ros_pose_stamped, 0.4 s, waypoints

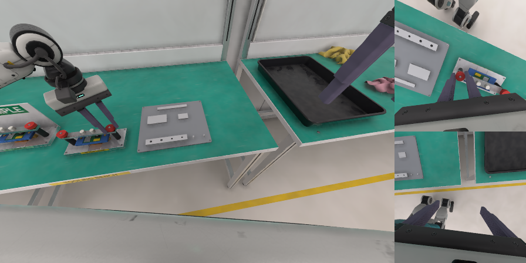R 360 -300 285, 0 0 -100, 0 -100 0, 128. L 412 335 78, 1 0 -100, -70 71 0, 28. Base. Camera 143 4 446, 59 4 -81, 6 -100 0
right_pose: {position: {x: 0.3599, y: -0.2999, z: 0.2853}, orientation: {x: -1.000, y: 0.000, z: 0.000, w: 0.000}}
right_gripper: {position: 0.1280}
left_pose: {position: {x: 0.4123, y: 0.3348, z: 0.0777}, orientation: {x: -0.379, y: 0.926, z: -0.001, w: 0.002}}
left_gripper: {position: 0.0284}
base: {forward: 0.0000, left: 0.0000, turn_left: 0.000}

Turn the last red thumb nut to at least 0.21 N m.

right_pose: {position: {x: 0.3602, y: -0.2996, z: 0.2855}, orientation: {x: -1.000, y: 0.000, z: 0.000, w: 0.000}}
left_pose: {position: {x: 0.4124, y: 0.3348, z: 0.0778}, orientation: {x: 0.061, y: 0.998, z: -0.002, w: 0.001}}
left_gripper: {position: 0.0000}
base: {forward: 0.0001, left: -0.0001, turn_left: 0.000}
